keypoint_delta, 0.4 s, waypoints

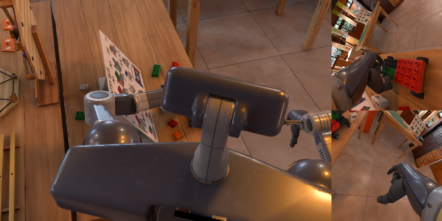R 441 1016 741, 0 100 0, 6 0 100, 54, tips 15 -1 124, 15 94 125, 6 44 74, -10 40 66, -21 39 60. L 98 1082 945, -16 97 20, -54 8 -84, 15, tips 15 -27 105, 17 -69 108, 6 -45 63, -11 -43 56, -22 -42 51. Base. Camera 1129, 0 77 64, 100 0 0

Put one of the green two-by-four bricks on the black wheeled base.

R500502502501500495499500505t500499500i500500500m500500500r500500500l500500500 L503506506502498501486502475t502488497i502513494m500500500r500500500l501500501 B500500500
